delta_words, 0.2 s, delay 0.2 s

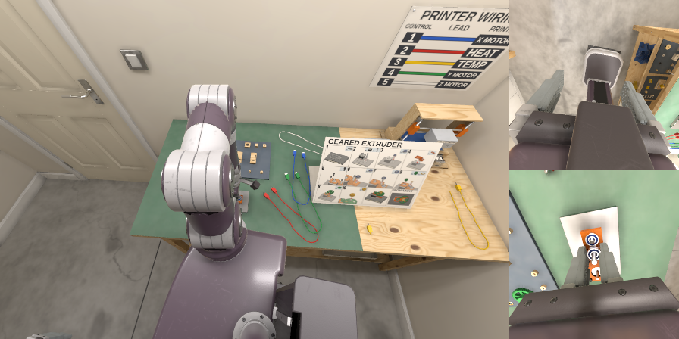R -80 778 357, 1 100 0, -6 0 -100, 21. L -466 629 -131, 0 100 0, 18 0 98, 94. Base. Head -79 58. Camera 1701, 0 85 53, 100 0 0

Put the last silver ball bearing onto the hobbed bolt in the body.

R away 1 open 24 L right 0 B500500500
